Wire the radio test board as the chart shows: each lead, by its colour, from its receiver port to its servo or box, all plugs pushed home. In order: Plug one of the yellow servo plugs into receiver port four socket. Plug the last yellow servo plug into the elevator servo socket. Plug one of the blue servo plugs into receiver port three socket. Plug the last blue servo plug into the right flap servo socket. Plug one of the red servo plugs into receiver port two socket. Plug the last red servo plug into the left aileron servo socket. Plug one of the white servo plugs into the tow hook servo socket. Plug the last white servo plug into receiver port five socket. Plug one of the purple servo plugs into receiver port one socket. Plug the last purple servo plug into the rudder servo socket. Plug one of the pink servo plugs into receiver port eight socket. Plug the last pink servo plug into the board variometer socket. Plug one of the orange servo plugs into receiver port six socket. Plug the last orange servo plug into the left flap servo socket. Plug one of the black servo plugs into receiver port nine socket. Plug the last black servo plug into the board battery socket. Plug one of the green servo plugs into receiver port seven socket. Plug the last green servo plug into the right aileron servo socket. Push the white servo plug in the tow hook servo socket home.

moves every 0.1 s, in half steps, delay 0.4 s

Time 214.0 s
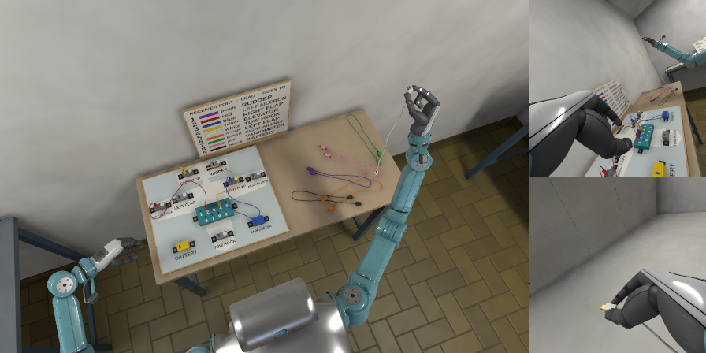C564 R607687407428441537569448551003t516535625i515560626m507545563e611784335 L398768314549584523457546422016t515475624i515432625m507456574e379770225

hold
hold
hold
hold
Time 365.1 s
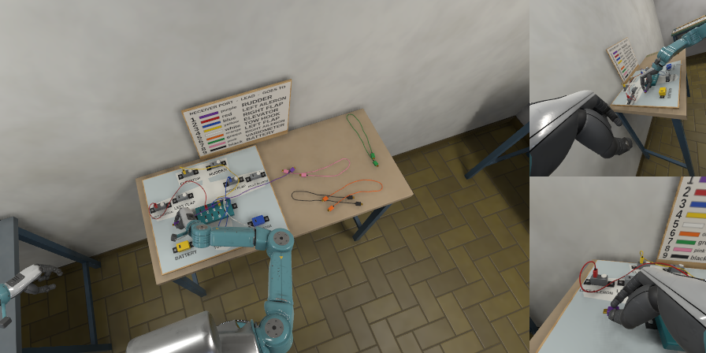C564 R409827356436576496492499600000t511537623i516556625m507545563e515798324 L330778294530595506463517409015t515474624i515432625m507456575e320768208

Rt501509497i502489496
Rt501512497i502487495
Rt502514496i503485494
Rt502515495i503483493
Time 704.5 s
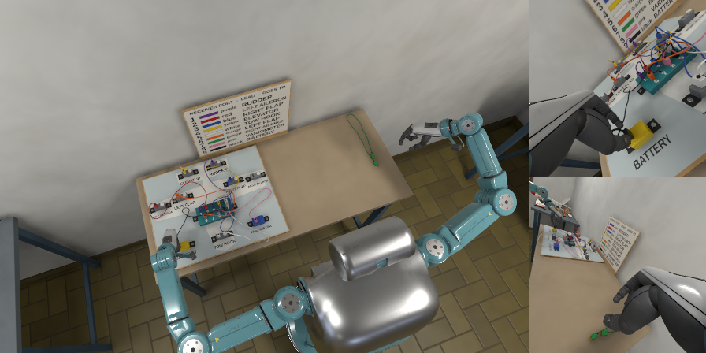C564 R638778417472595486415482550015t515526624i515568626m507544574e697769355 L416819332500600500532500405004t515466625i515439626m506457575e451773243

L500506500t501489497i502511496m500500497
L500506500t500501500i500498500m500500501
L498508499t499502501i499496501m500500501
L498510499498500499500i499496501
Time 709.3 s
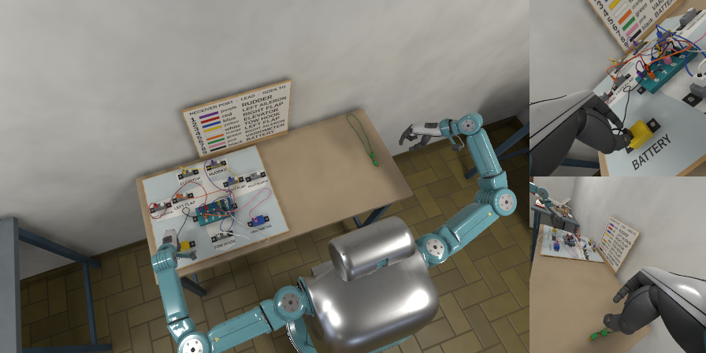C564 R638778417472595486415482550015t515526624i515568626m507544574e697769355 L415820333500600500533500406004t515467624i516439626m506456574e451773244

L500506500t501489496i502510496m500500497
L498506499i502512496
L499508497498500499500t500495498i501507498m500500497
L500512496496500500500t500498500i500503499m500500497
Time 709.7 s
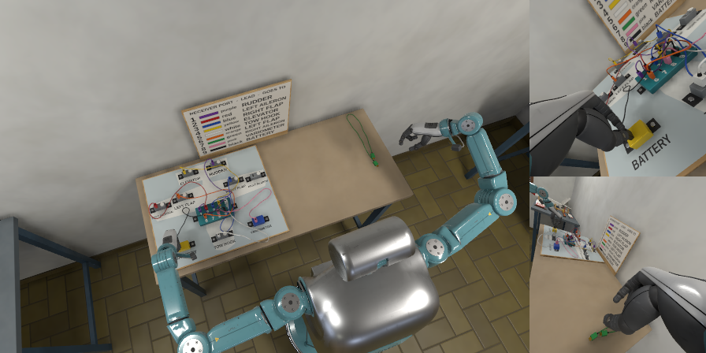C564 R638778417472595486415482550015t515526624i515568626m507544574e697769355 L415820333500600500533500406000t516462624i516445625m506457574e451773244

L500514496500500500500i500503499m500500497
L501516494504500500500
L501518494498500499500t500496499i500505499
L499520497492500497500t500495498i501506498m500500498
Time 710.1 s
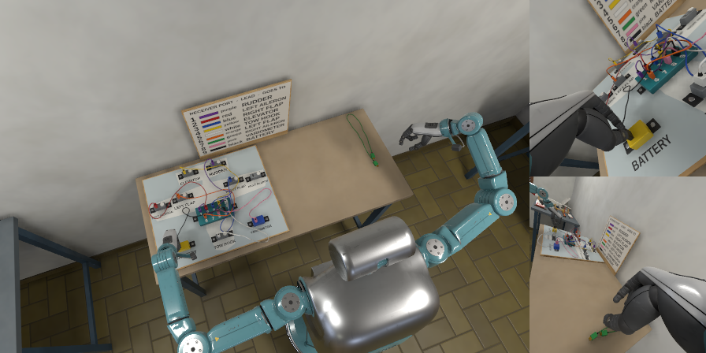C564 R638778417472595486415482550015t515526624i515568626m507544574e697769355 L415820333500600500533500406000t515461623i516445625m506456570e451773244

Lt500494498i501508497m500500497
L499522494498500499500t500496499i501505499
L499518494t500496499m500499497
L499512494
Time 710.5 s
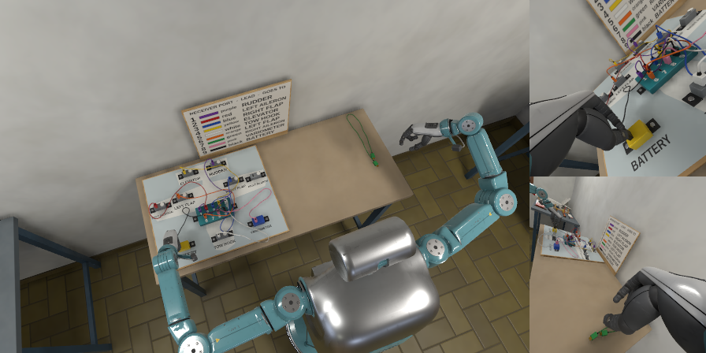C564 R638778416472595486415482550015t515526624i515568626m507544574e697769355 L415821333500600501533501406000t515461623i516445625m506456568e451773244

L499508497t500497499i500504499
L499504497t500498500i500502499m500500501
Lt500499500m500501502
Li500501500m500501503
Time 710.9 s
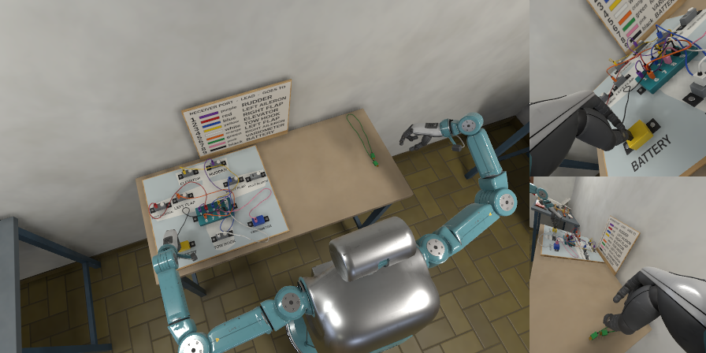C564 R638779417472595486415482550015t515526624i515568626m507544574e697769355 L415820333500600502533502406000t516461623i517446625m506455564e451773243

Lt499500500i500501500m500501504
hold
Li500501500
L499502497t500503500i500497500m500500502
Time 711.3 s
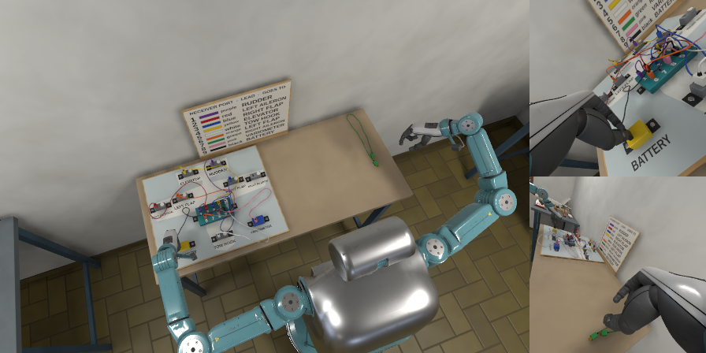C564 R638778417472595486415482550015t515526624i515568626m507544574e697769355 L415820333500600501533501406000t516461624i516445625m506456566e451773243

L499498497t500509500i499491500m500500502
L498496499t500512500i499488500m500500502e498506499
L498490499i499489500m500500502e499506502
L500480500i500494500m500500502e499504502
L502468501i500498500m500500502
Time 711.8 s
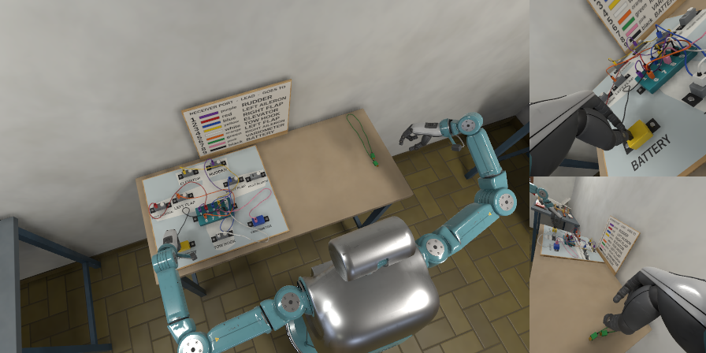C564 R638778417472595486415482550015t515526624i515568626m507544574e697769355 L415820333500600501533500406000t515462624i516445625m506456569e451773243

L507450504m500500502
L517434511498504499500
L538434522497514493500
L558442532497524486500
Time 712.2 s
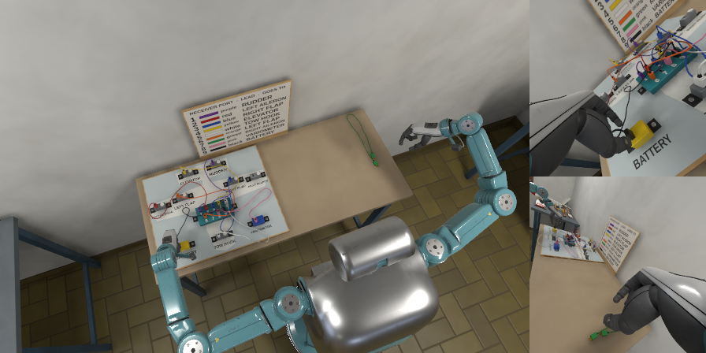C564 R638778417472595486415482550015t515526624i515568626m507544574e697769355 L415817332500600500533500406014t515473624i516432625m506456572e451774244

L568456538494530482500
L572470540492532483500
L575482542493532484500
L575488542494532482500
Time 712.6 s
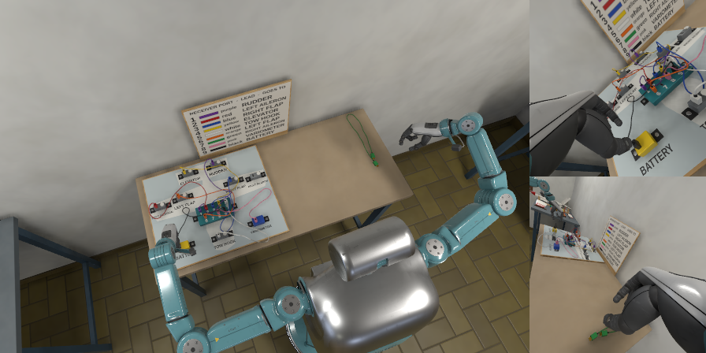C564 R638778416472595486415482550015t515526624i515568626m507544574e697769355 L420806335502600499529499404014t515474624i516432625m506457574e450773246

L578494541493532481500
L580496543493530481500
L580500545494530482500e490486557
L582502546494532482500
